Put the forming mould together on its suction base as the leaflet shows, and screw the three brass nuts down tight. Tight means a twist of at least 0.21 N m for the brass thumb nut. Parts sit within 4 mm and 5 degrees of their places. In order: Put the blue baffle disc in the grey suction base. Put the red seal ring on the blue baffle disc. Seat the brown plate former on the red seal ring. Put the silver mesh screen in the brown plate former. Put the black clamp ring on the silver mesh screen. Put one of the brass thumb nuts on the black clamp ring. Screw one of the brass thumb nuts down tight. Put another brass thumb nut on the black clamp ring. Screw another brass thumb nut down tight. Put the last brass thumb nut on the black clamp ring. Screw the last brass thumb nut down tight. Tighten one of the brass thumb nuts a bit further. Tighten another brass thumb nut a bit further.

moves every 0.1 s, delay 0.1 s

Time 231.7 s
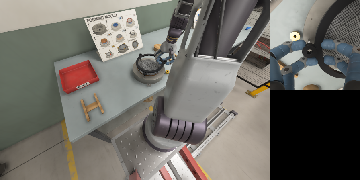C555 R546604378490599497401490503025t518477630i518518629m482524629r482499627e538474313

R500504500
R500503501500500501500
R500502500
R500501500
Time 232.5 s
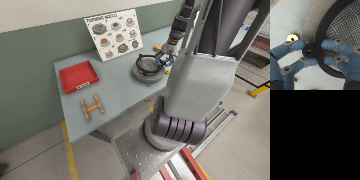C555 R546606378485599495401486505025t518477630i518518629m482524629r482499627e540475317

R500501500
hold
hold
hold
R499500501500501502500
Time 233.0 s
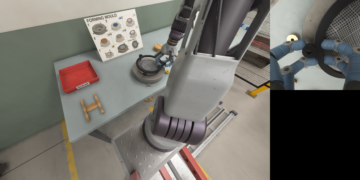C555 R546607378485599495401486504025t518477630i518518629m482524629r482499627e541476317

R498500502499502503500
R498500501t500516492m501479489r501510496
hold
R499500500
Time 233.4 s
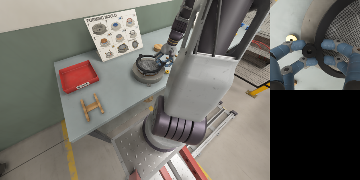C555 R546607378483598495402484506025t519476630i518518629m482524629r482499627e541476318

R500500499
hold
R501499500
R501499501
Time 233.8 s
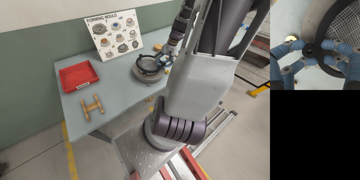C555 R546607378483598495402484506025t519477630i518518629m482524629r482498628e541476318

hold
R500500501i501478484m501480489r501511494
R500499502
R499499501
hold
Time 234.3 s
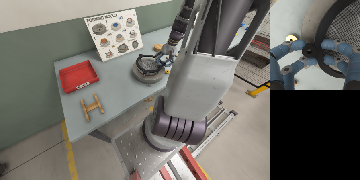C555 R546607378483598495402484506025t519476630i518518629m482524629r482498628e541476318

R499500501
hold
R500500500
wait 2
R499500501501499499500
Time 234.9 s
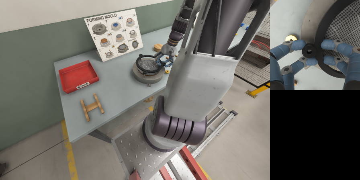C555 R546608378483598495402484506025t519477630i518518629m482524629r482498628e541476318

R499500501502499497500
R500501501
R500501501501500498500
hold
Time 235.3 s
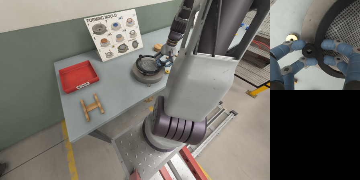C555 R546608378486599497401487505025t519476630i518518629m482524629r482498628e540476318

R499500501500501499500t500516491i501478485m501480489r501511494
hold
R500500501
R500500501500500500500
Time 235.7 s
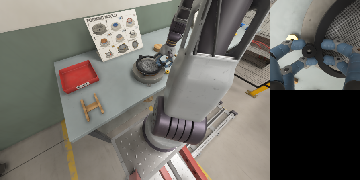C555 R546608378488599497401489506025t519476629i518518629m482523629r482498628e540476317

hold
hold
R500502500
R500504500
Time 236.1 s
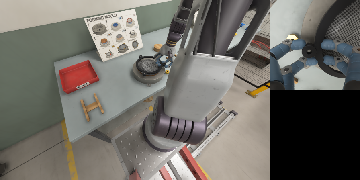C555 R546608378489599497401489506025t520477628i518518629m482523629r482498627e540476317

R500504501
R500502501
R500501501t499516493i501478485m501480489r501511494
Ri501478486m501480489r501511494
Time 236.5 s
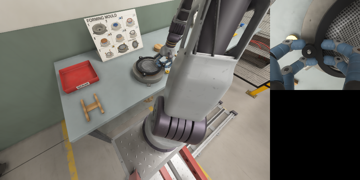C555 R546610378489599497401489506025t520477628i518518629m482524629r482498627e540476318

Ri501479486m501480489r501511494
Ri501479486m501480489r501511494
R500500501500499500500t499512495i501483490m501484493r501509496
Rt500504498i500493497m500494498r500503499
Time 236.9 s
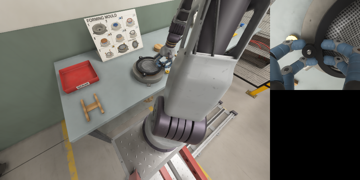C555 R546610378489599497401489506025t519477629i518518629m482524629r482498627e540476319

R499498501500500500500t500500499i500499500m500499500r500501500
Rt500500499i500500499m500501500r500500499
R500498500t500500499i500500499r500500499
Rt500500499i500500499m500500499r500500499
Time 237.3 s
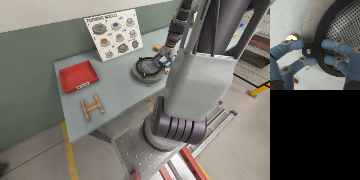C555 R546610378490599497401490506029t519474630i518519630m482525630r482497628e540476318

R500498501t500498499i500502499m500502499r500498499
R500497501t500494500i500507500m500506500r500490501
R500496500t500490503i500512500m500511505r500480501
R500491499t500492504i500510501m500510506r500478502
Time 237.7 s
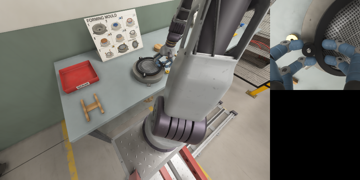C555 R546609378489599497401490506034t519472629i518522629m482528630r482494628e540476318

R500485499t499498502i500506501m500505504r500482502
R500479500t499502500m500499500r500488502
R500477500t499504499m500497497r500494501
R500483500t500503498m500496496
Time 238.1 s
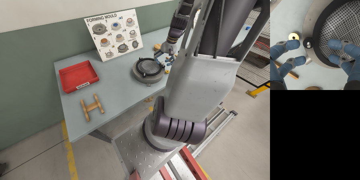C555 R546603378489599497401490506049t518466632i518531630m482536635r482472630e539474314

R500490500t500502499m500497496
R500496500m500497498
hold
Rm500499500
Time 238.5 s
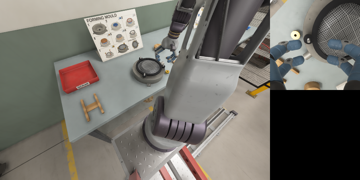C555 R546597378489599497401490506046t518469631i518531631m482532631r482469631e538472310

hold
Rr500499500
Rt500491505i500509506m500509506r500490506
Rt500468509i500532511m500533511r500467511
Rt500448504i500557505m500557505r500443505
Rt500443492i500559493m500560493r500441493
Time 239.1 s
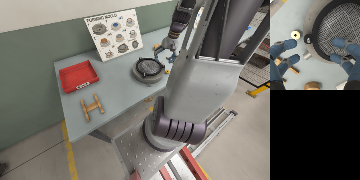C555 R546597378489599497401490506083t518450639i518549640m482549640r482450640e538472310

Rt500461489i500540489m500539489r500461489
Rt500481491i500520489m500520489r500480489
Rt500493496
hold
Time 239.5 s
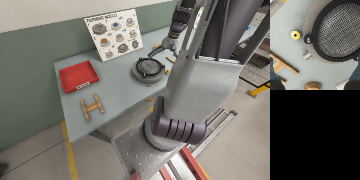C555 R546597378489599497401490506126t518402629i518600630m482600631r482400630e538472310

R500500500500501500500t500502502i500499501m500498501r500502501
R502500499499508499500t500506505i500494504m500493504r500507504
R505500499498515499500t500510508i500490506m500490506r500510506
R506500499499518499500t500511509i500488508m500489507r500511507
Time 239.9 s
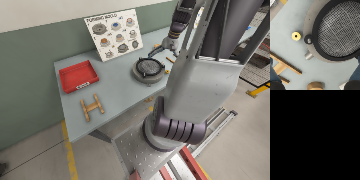C555 R547597378490599497401491514126t518404631i518598631m482597632r482403632e538472310

R506500498499518498500t500511509i500488508m500489508r500511508
R506500498499518498500t500511508i500489507m500489508r500511508
R506500499499518498500t500511507i500490506m500489507r500511507
R507500498499518499500t500511506i500490506m500489507r500512507
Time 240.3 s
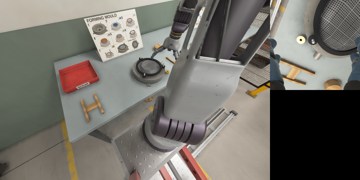C555 R549598377492600498409493540126t518417642i518585640m482585641r482415641e538472309

R506500498499518499500t500510504i500489506m500488505r500512505
R506500498499518498500t500508502i500489504m500488503r500512503
R506500498499518498500t500506500i500489502m500488501r500511501
R506500499499519499500i500490500m500490500r500510500
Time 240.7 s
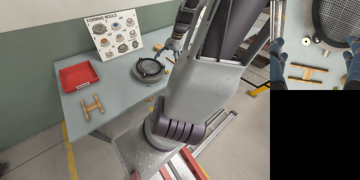C555 R552598377494600498423496564126t518429647i518572646m482570647r482430646e539472309

R506501499499518499500t500503500i500490500m500491500r500509500
R506501498499518498500t500504500i500490500m500490500r500510500
R506501498499518498500t500507500i500489500m500489500r500511500
R506500498500518499500t500509500i500489500m500488500r500512500
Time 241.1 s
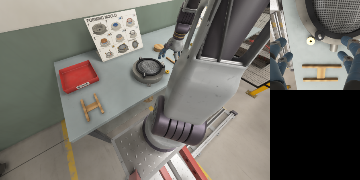C555 R555598376496600499444499583109t518435647i518560647m482558647r482442646e539472308

R506501498500518499500t500510500i500489500m500488500r500512500
R506501498499518499500t500509500i500489500m500488500r500511500
R506502499499518498500t500509500i500488500m500489500r500511500
R506502499500518498500t500509500i500488500m500488500r500512500
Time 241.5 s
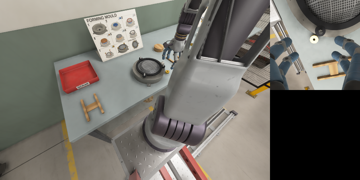C555 R558598375497600499469500595084t518446647i518546646m482544647r482455646e540472308

R505503498500518499500t500509500i500488500m500488500r500512500
R505503498500519499500t500510500i500488500m500488500r500512500
R504504499500518499500t500509500i500488500m500488500r500512500
R502507500500512499500t500509500i500488500m500488500r500512500
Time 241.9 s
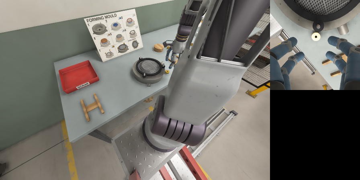C555 R560599375499600499496500600058t518458647i518533647m482531647r482469647e541472308

R500509500500507499500t500510500i500489500m500495500r500505500
R500509500t500511500i500495500m500495500r500505500
R500509500t500511500i500496500m500497500r500503500
R500510500t500511500
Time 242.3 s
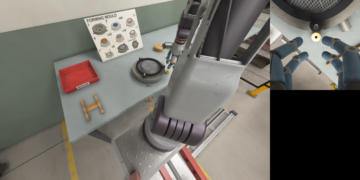C555 R560603375500600500506500600035t518470647i518522647m482522647r482477646e541473310

R500510500t500503499i500493499m500494499r500506499
R500509500t500510496i500483494m500483494r500517494
R500509500t500502500i500501500m500501500r500500501
R500506500t500504499i500497499m500497499r500503499
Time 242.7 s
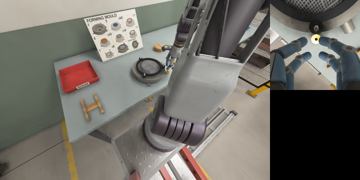C555 R560607375500600500506501600015t518480645i518512644m482512644r482488644e542474313

Rt500499502i500509503m500509503r500491503
hold
hold
R500508501t500501501i500501501m500501501r500499501
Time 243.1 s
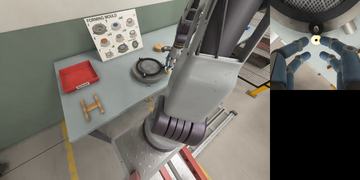C555 R560608375500600500506500600022t518480646i518518646m482518646r482481646e542474314

R499517503t500502499i500495499m500495499r500505499
R499522503t500501500i500499500m500499500r500501500
R500522501
R500519500
